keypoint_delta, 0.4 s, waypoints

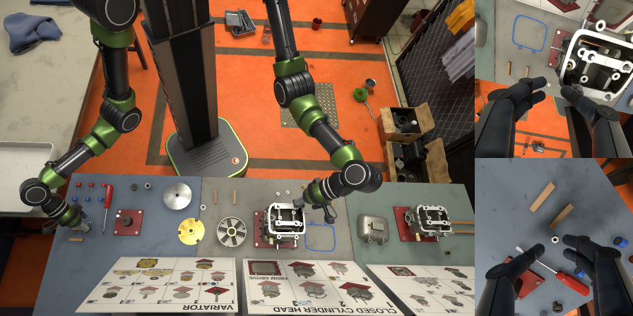R -519 1030 190, 0 100 0, -74 0 67, 25, tips 0 -22 145, 12 20 147, -12 20 147. L 259 827 213, 1 100 0, -99 1 -16, 20, tips 0 18 145, 12 -19 146, -12 -19 146. Base. Camera 1080, 4 91 41, 100 -4 0

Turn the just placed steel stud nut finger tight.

R500500500503500497496500503t500500501i500500500m500500500 L488500487496499498504499499t500502501i500500500m500499500 B500500500
